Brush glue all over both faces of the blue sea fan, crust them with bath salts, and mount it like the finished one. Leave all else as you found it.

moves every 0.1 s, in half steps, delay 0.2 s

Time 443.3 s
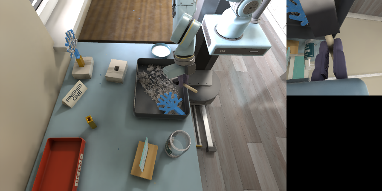C561 R543626342517591463590501544008e540554438

R486502621501482499500e501504610
R486502621500482500500e509506610
R487504620499484499500e515508610
R487510614499486499500e517512601
R488518604499488499500e517516590
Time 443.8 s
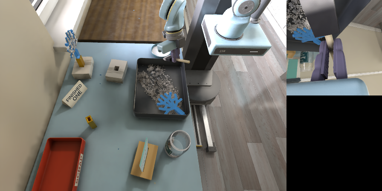C561 R539627374524591466582500557008e542554468

R488528586500490497500e513522570
R490536566499494499500e507526555
R494542546499496499500
R495542530
R497536513
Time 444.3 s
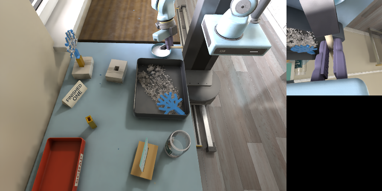C561 R536634395527590466577500563008e544559484

R499530504
R500522500
R500516500
R500508500
hold
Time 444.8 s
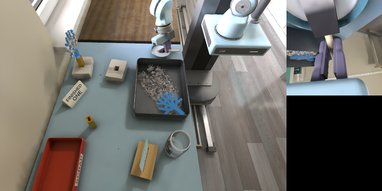C561 R535642398528590466577500564008e543564487

hold
R500500500
hold
hold
R500494500
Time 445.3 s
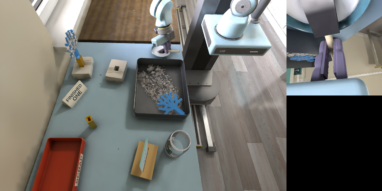C561 R535643398528590466577500564008e542564487

R500488500499500499500
R499478499
R498470496499500499500
R502458486
R504452469499500499500e502484483
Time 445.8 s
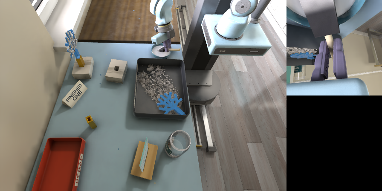C561 R535638397528590466577500564008e544562487

R504454447499498499500e491488462
R506462427e483488444
R509472412500496500500e476492425
R511484400500496500500e474498412
R509494393500496500500e475506405
